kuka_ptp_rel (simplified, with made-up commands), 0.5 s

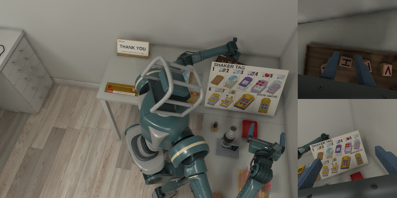R joints -47 75 89 128 -53 52 -14, 363 -295 419, 71 68 -20, 69 -72 0, 110. L joints 68 24 -48 44 -144 78 43, 694 345 46, 35 22 -91, 53 -85 0, 33. Torso joints 297. Base. Camera -222 -539 1434, 17 50 -85, 92 -40 -6

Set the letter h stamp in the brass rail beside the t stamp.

L: PTP_REL {A1 -0.81, A2 -0.23, A3 -0.27, A4 -0.61, A5 -0.11, A6 -1.29, A7 0.20}
